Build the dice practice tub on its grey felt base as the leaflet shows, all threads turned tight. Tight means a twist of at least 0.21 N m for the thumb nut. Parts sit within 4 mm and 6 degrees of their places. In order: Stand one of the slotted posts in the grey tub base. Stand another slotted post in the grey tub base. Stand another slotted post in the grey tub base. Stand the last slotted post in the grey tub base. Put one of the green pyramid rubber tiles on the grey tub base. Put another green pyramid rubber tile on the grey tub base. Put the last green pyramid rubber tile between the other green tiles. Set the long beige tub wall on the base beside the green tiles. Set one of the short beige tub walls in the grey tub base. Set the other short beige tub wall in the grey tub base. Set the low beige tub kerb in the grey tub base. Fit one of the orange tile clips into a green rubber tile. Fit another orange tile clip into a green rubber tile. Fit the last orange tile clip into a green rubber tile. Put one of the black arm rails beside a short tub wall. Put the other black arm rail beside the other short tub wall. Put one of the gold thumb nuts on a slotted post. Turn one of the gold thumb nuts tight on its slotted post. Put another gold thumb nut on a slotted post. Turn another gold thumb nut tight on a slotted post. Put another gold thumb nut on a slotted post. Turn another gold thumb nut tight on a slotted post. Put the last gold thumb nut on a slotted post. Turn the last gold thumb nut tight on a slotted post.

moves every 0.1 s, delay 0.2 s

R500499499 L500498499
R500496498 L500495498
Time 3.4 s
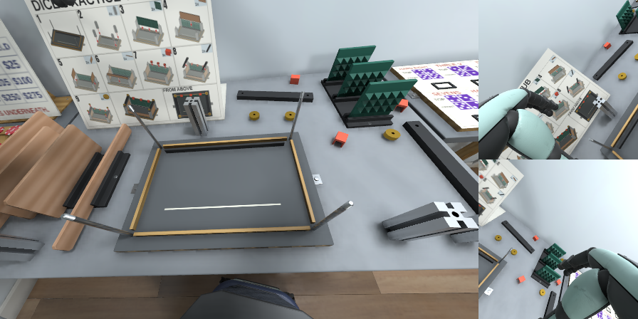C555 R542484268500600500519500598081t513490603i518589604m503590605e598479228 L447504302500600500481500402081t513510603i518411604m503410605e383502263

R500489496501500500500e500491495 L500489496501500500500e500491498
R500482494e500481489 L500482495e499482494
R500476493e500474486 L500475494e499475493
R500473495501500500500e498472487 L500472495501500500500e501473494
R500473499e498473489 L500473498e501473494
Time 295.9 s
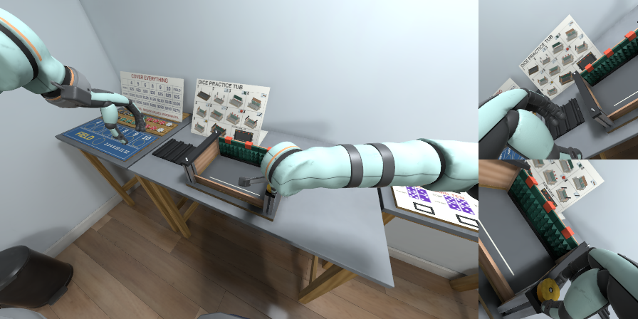C542 R521589323501600501524499597011t511524604i512557605m505538553e588539285 L435546330500600500480500402040t513487605i520435606m506434606e373528267

hold
hold
Rt507524490i505473487
Rt504512497i502487496
Rt500499500i500501500
hold
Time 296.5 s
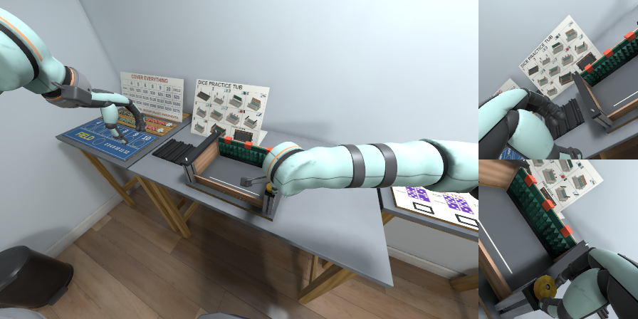C542 R522589323501600501524499597009t515524604i513554605m505538552e588539285 L435546331500600500480500402040t513487605i520435606m506434606e373528267

Rt501499500i500501500
Rt502499500i500500499
Rt502497500i500501500
Rt501491500i501507500m500499504
Rt500489500i501509500m500498506
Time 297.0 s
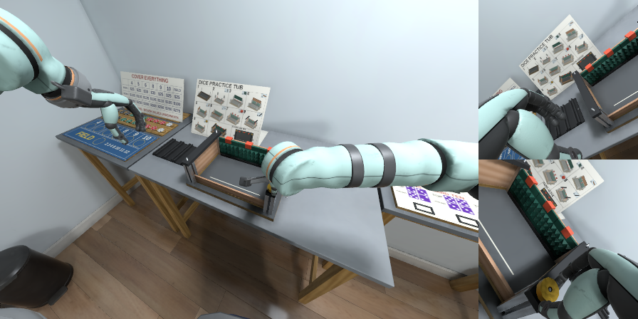C542 R521589323501600501524499597015t513521604i512559606m505538552e589539285 L435546331500600500480500402040t513487605i520435606m506434606e373528267

Rt499493500m500499507
Ri500502500m500500506
Rt499500500
Rt499501500i500498500m500500503
R500495498
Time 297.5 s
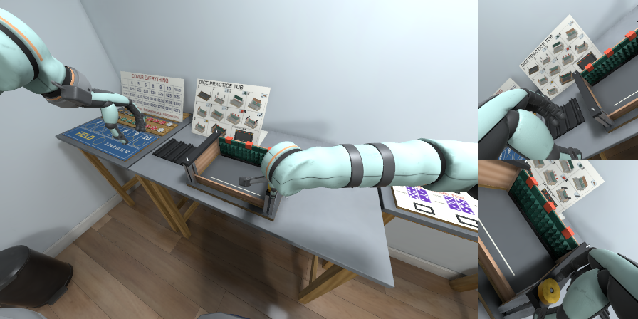C542 R521589323501600501524499597028t514512604i513568605m505537559e589539285 L435546331500600500480500402040t513487605i520435606m506434606e374528267

R498489497500501501500
R501481498
R507475499500499500500t500499500i500501500
R516475499500495500500
R526479499500493500500
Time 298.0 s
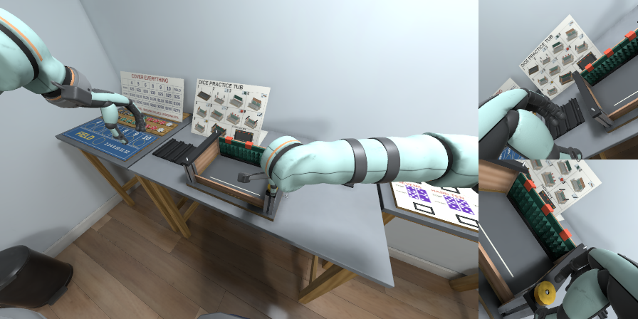C542 R521585322500600501525499597026t513512604i513566605m505537562e589536284 L435546331500600500480500402040t513487605i520435606m506434606e374528267

R533485499500491500500
R536490500500490500500
R537495500500490500500
R537498500500490500500e532517473
R540500499500488500500
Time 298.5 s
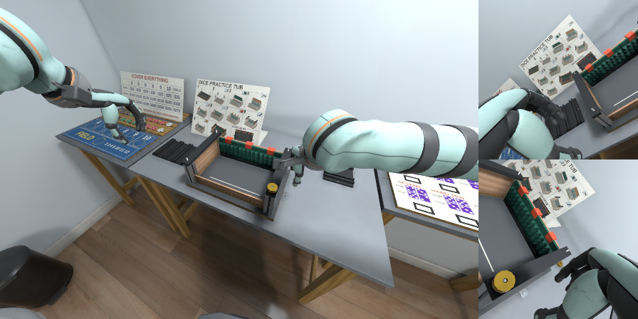C542 R535576323500600501511499599028t513512604i513567605m505537562e604535275 L435546331500600500479500402040t513487605i520435606m506434606e373528267

R545501499500487500500
R548501500500487500500
R550502500500486500500
R550502500500485500500
R550501500500485499500
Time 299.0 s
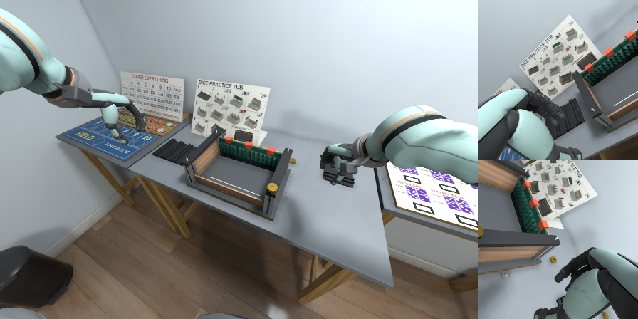C542 R558576323499600500488500599028t513512604i513567605m505537562e621542255 L435546331500600500479500402040t513487605i520435606m506434606e373528267

R548501500500486499500
R546501500500487500500
R541501500500488500500
R533500500500490499500
R524500499500493499500
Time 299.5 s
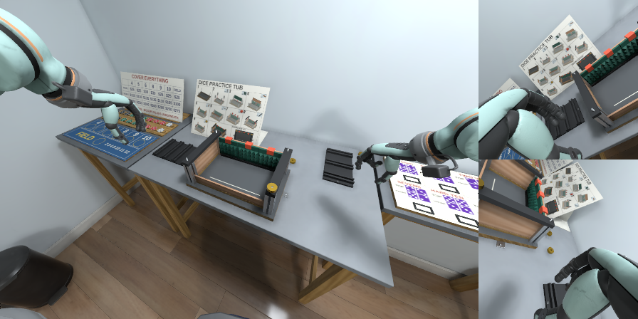C542 R585578323499600500462500592028t513512604i513567605m505537562e629544238 L435546331500600500479500402040t513487605i520435606m506434606e373529268

R516500499500495499500
R509499499500497499500
hold
hold
hold
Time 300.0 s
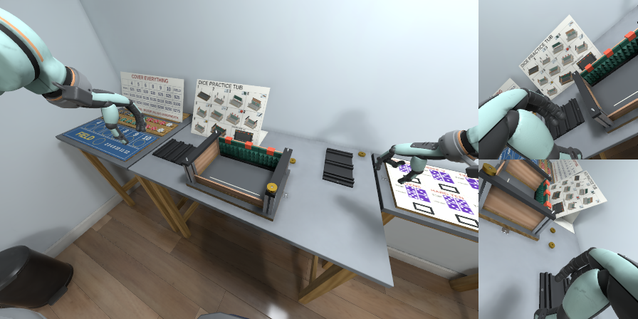C542 R598578323500600499450500587028t513512604i513567605m505537562e630544234 L435546331500600500480500402040t513487605i520435606m506434606e373529268

hold
hold
R499499499
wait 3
B505501505
B517504517
B531509531
